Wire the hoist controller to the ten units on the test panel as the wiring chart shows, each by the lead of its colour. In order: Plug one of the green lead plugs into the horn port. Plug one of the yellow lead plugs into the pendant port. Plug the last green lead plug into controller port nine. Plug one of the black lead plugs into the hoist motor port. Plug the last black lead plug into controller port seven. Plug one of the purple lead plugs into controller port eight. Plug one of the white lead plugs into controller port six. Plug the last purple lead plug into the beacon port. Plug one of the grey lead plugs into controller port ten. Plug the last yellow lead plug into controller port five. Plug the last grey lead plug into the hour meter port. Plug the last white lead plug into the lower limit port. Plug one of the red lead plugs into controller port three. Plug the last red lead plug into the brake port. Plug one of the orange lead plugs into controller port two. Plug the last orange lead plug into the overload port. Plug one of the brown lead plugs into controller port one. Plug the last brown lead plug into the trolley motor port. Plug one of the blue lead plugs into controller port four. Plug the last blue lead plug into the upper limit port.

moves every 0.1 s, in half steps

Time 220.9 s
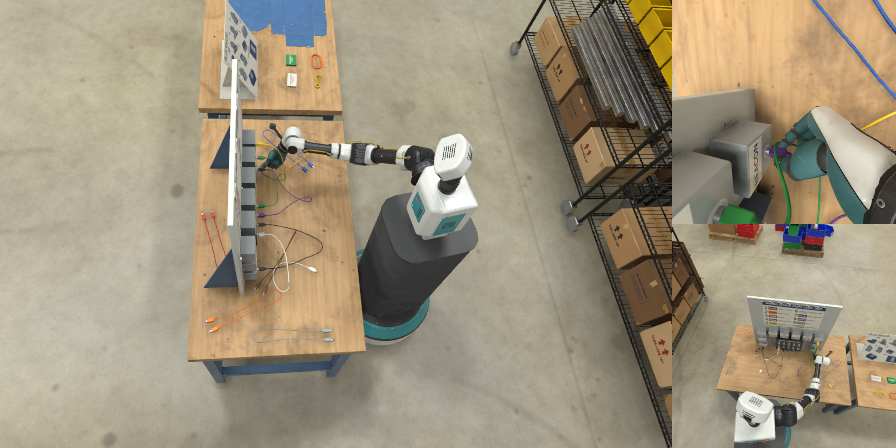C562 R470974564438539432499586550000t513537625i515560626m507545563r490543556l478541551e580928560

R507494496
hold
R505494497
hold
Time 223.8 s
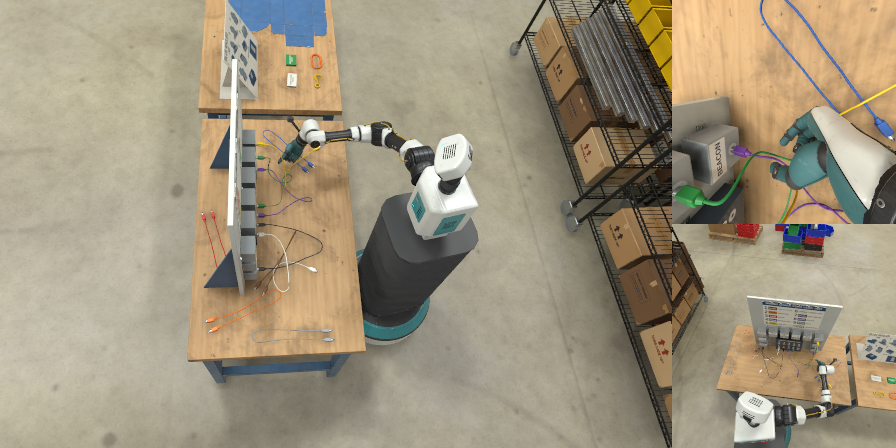C562 R490969572438540432499586551015t515526624i515568625m507543574r490540566l478539560e601919583

hold
hold
R518478490507488494500
R535456482516476488500
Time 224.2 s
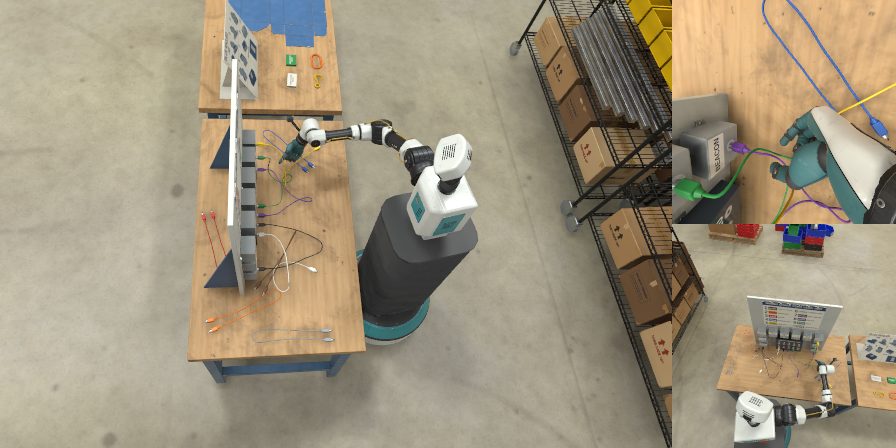C562 R491968572441541431499585552015t515526624i515568625m507543574r490540566l478539560e602918585

R542442470522466487500
R541442457522458487500
R539446439518452490500
R536454428515450494500
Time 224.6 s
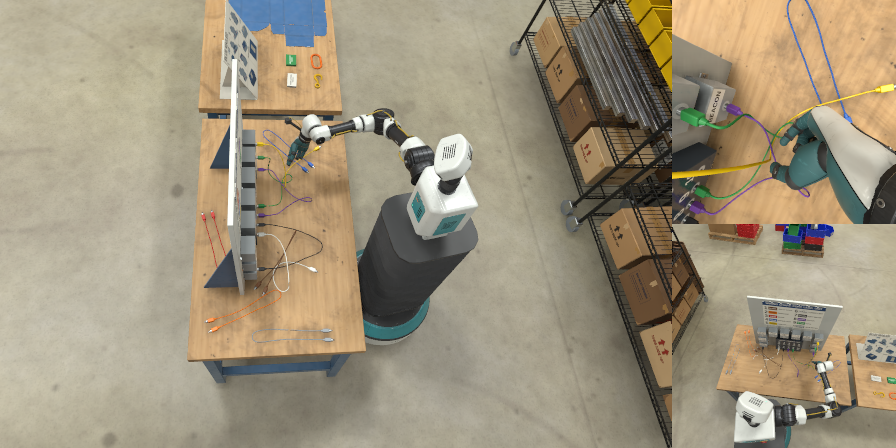C562 R500958563466556425489577563015t515526624i515568625m507543574r490540566l478539560e602907591

R530468417511448502500
R525480414506448507500
R518492411499450513500
R514500410494450518500
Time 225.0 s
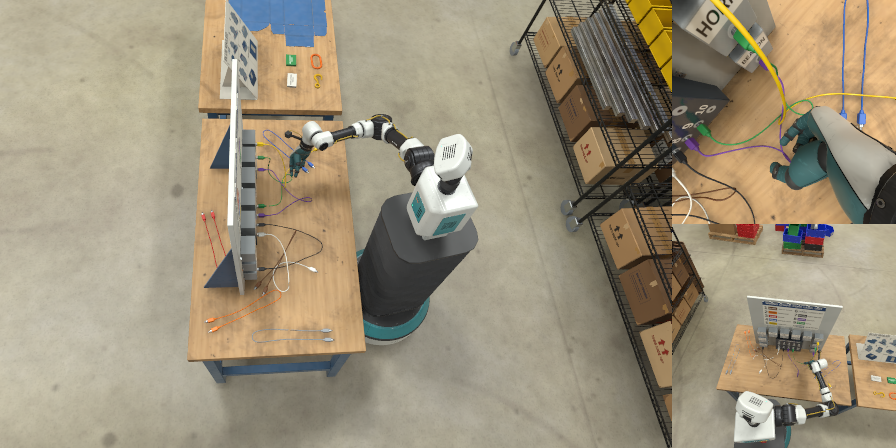C562 R507954543495559419460573556015t515526624i515568625m507543574r490540566l478539560e600913587

R510506411490450521500
R508510412489452523500
R506512412489454523500
R506514412489456523500
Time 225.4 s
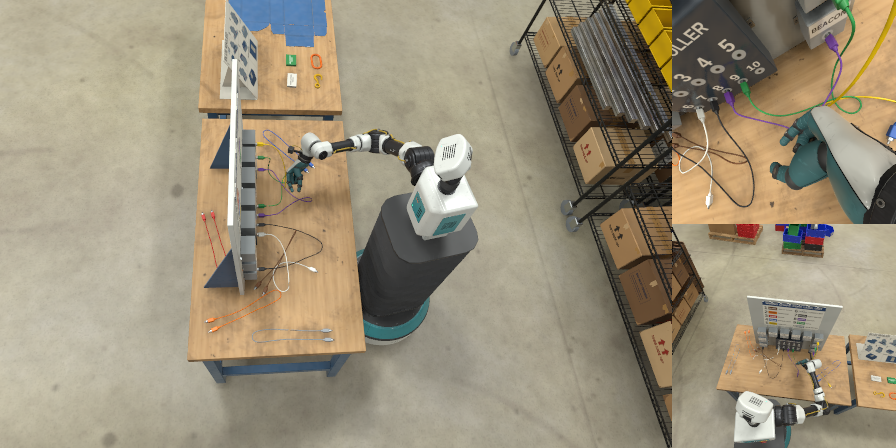C562 R509956525515553417433567531015t515526624i515568625m507543574r490540566l478539560e599926577

R506516412488456526500
R508516412488456527500
R508516412488456529500
R508516412488458529500
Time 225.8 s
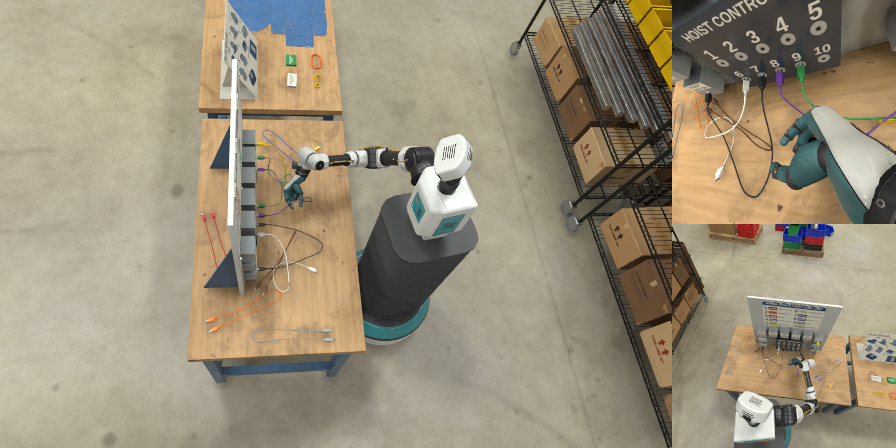C562 R511960507531551419415553501015t515526624i515568625m507543574r490540566l478539560e597937563

R510516411486458530500
R512516409486458530500
R513514415488462527500
R513512423492468527500
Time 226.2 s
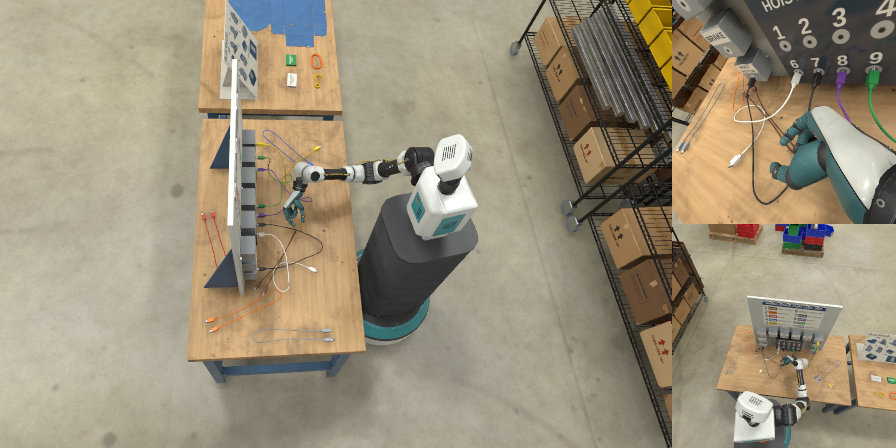C562 R513964489543551425410534472015t515526624i515568625m507543574r490540566l478539560e594945547

R512510436493474522500
R510506446494478518500
R507502470496486511500
hold
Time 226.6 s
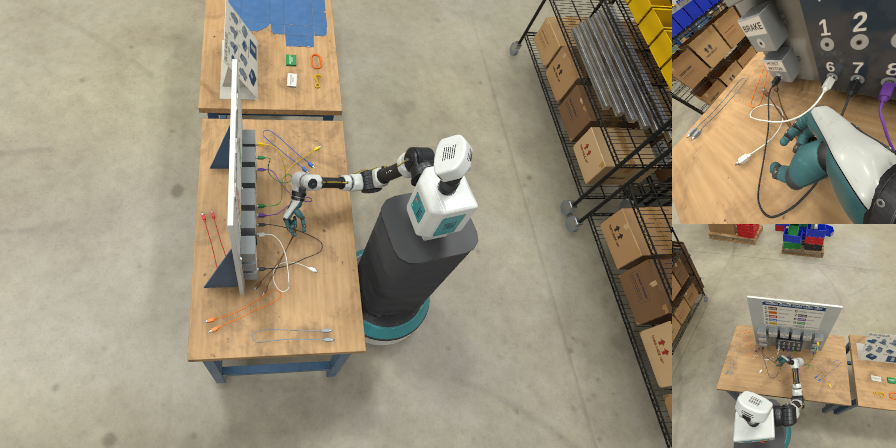C562 R515966480547554430412523458015t515526624i515568625m507543574r490540566l478539560e593947537

hold
R502496500
B500500501
R501496498 B501501507
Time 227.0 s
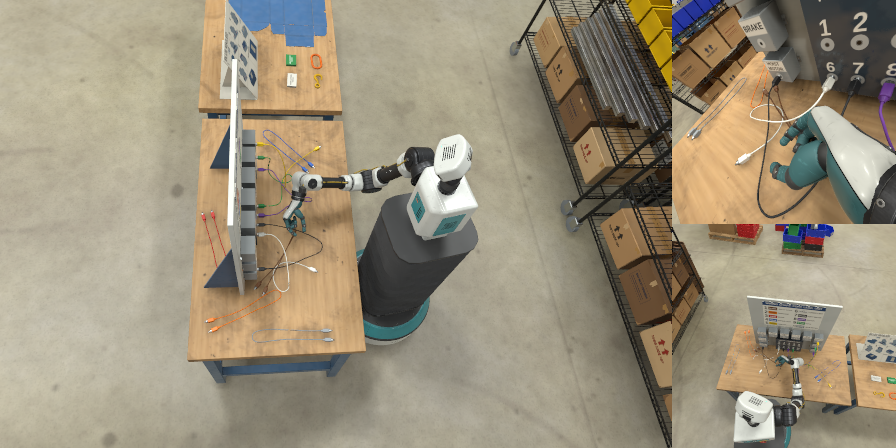C562 R515966480547554430412523458015t515526624i515568625m507543574r490540566l478539560e593947537

B502503518
B503505532
B503507545
B504509556
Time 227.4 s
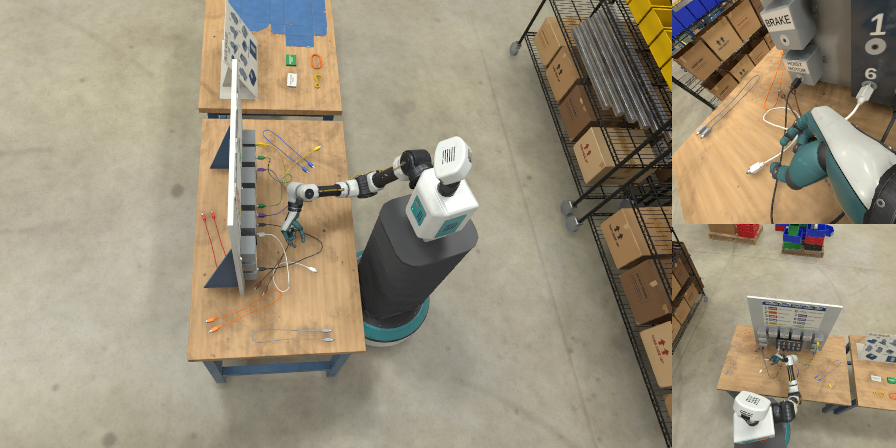C562 R515966463554553435417523449015t515526624i515568625m507543574r490540566l478539560e587947530

B505511564
B506512571
B506512576
B506512578
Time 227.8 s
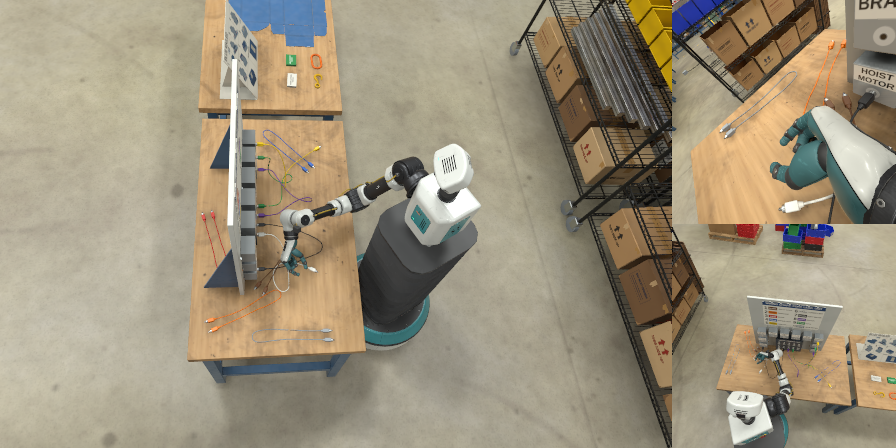C562 R519966431567554448429523433015t515526624i515568625m507543574r490540566l478539560e577947512

B506512576
B506512571
B505511564
B504509556
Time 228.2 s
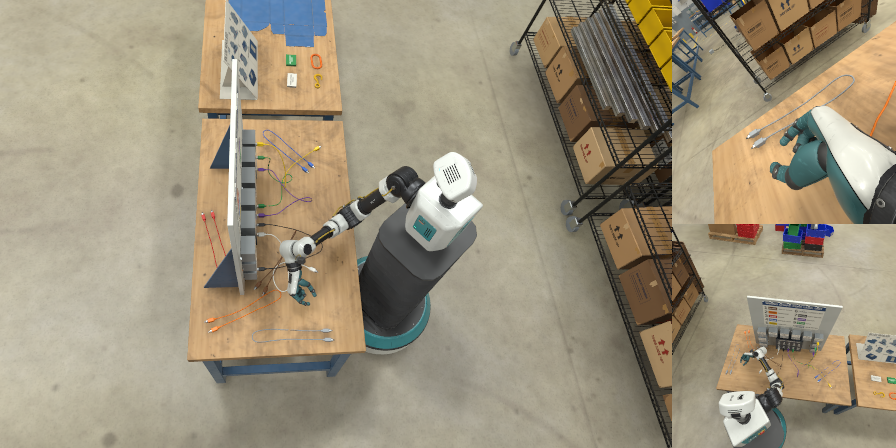C562 R530966401576554463444523420015t515526624i515568625m507543574r490540566l478539560e570947492

B504507546
B503505533
B501503519
hold
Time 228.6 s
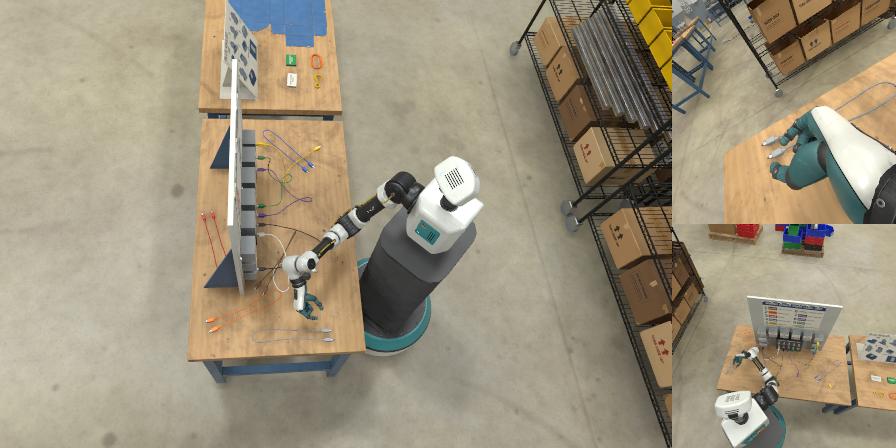C562 R537966390579554469452523416015t515526624i515568625m507543574r490540566l478539560e568947482

hold
hold
hold
hold
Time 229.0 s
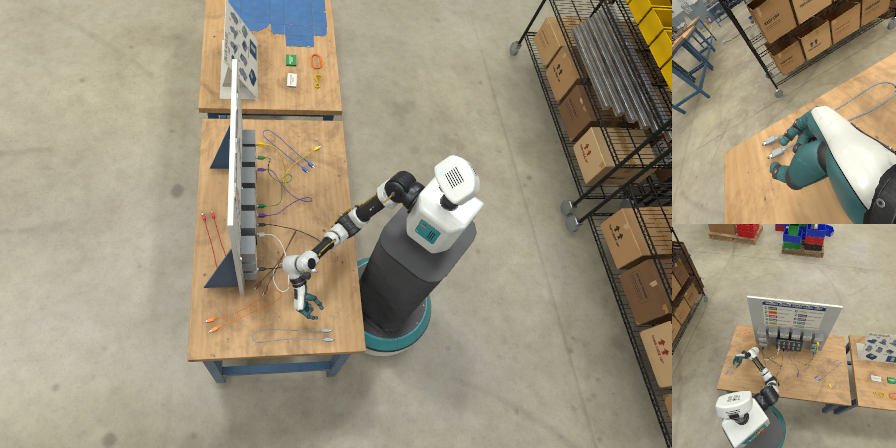C562 R537966390579554469451523416015t515526624i515568625m507543574r490540566l478539560e568947482

E495501
E475502
E449505
E430506
